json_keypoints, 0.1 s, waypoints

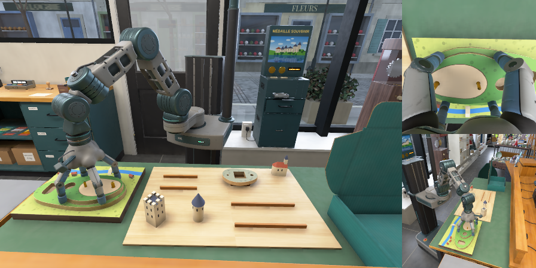R 600 -134 56, 0 0 -100, -46 -89 0, 143, tips 0 -81 158, 82 0 159, 0 80 159, -81 0 159. Base. Camera 976 356 476, -86 -28 -42, -32 95 1
{"arm": {"points": [599.8, -133.6, 176.0, 637.4, -61.9, 55.8, 562.0, -206.1, 56.3], "thumb": [0.0, -81.3, 158.4], "index": [81.9, 0.0, 158.6], "middle": [0.0, 80.4, 159.2], "ring": [-81.4, 0.0, 158.9]}, "base": [0.0, 0.0, 0.000]}

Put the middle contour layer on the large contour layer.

{"arm": {"points": [599.3, -134.4, 176.3, 638.0, -59.6, 56.7, 561.5, -208.4, 55.9], "thumb": [0.0, -84.0, 158.5], "index": [84.5, 0.0, 158.7], "middle": [0.0, 83.0, 159.2], "ring": [-84.1, 0.0, 159.0]}, "base": [0.1, 0.0, 0.000]}
